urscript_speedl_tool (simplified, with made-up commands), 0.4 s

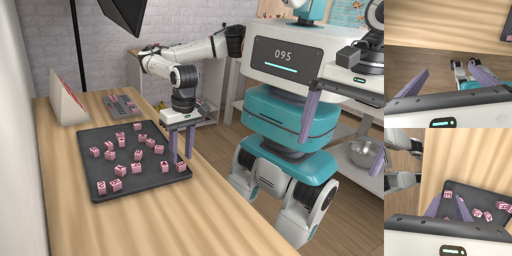R -5 476 688, 0 100 1, -84 1 -55, 42. L 304 275 443, 0 100 0, -68 0 73, 128. Base. Camera 530, 3 48 88, 100 -6 0

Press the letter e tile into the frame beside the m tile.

right: speedl(in_tool([0.001, -0.002, 0.010, 0.00, 0.00, 0.00]), a=5)
right: rq_move(172)
left: speedl(in_tool([0.000, 0.000, 0.000, 0.00, 0.00, 0.00]), a=5)
left: rq_move(0)
set_base([0.000, 0.000, 0.000])
